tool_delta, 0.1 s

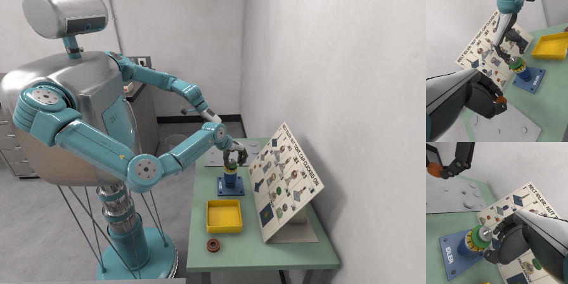R 73 581 752, 0 100 0, 85 0 53, 40, tips 16 19 124, 21 75 125, 4 73 125. L -11 543 914, 0 100 0, -92 0 39, 15, tips 15 -31 124, 21 -62 125, 3 -61 125. Base. Camera 1552, -1 53 85, 100 3 0

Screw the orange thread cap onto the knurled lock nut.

R511522500500500500501t500500500i500500500m500502501 L498500501500500500485t503476491i499519493m501508497 B500500500
